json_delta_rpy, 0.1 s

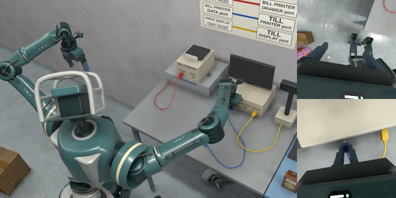R 660 -303 46, 32 0 -95, -1 -100 0, 16. L 281 308 344, 0 0 -100, 0 -100 0, 110. Base. Camera -314 -771 1197, 49 53 -70, 61 -77 -16

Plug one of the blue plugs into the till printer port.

{"right": {"position": {"x": 2.4, "y": -0.1, "z": -0.2}, "grip": 0.00}}
